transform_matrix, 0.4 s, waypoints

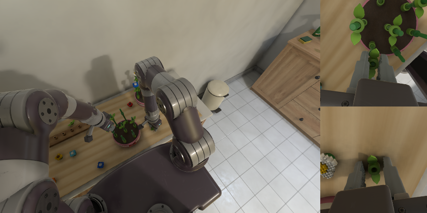R 340 -191 24, -1 0 -100, -94 -34 1, 32. L 391 35 189, 9 -15 -98, -86 -50 0, 18. Base. Camera 1 -36 882, 45 -27 -85, -51 -86 0
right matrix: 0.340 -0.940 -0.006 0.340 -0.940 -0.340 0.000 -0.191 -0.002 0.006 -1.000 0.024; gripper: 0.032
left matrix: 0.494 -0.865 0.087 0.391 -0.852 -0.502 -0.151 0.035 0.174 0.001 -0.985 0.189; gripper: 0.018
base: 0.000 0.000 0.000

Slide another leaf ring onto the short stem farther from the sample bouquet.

left matrix: 0.494 -0.865 0.088 0.391 -0.852 -0.502 -0.152 0.035 0.175 0.000 -0.984 0.158; gripper: 0.000
